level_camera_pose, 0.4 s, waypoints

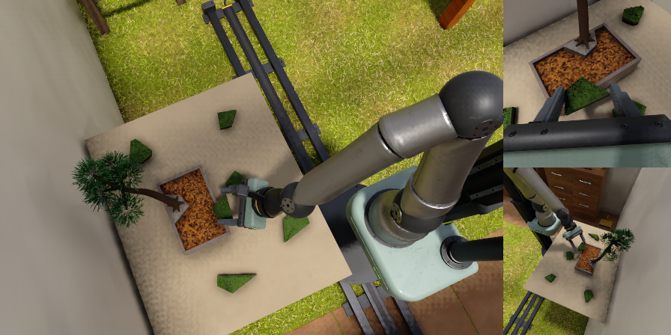R -68 947 155, -73 68 5, 8 0 100, 67. Base. Camera 1041, 0 97 26, 100 0 0
R483737289427568505508500600067 B500500500

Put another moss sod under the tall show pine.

R472738292427569495494500600063
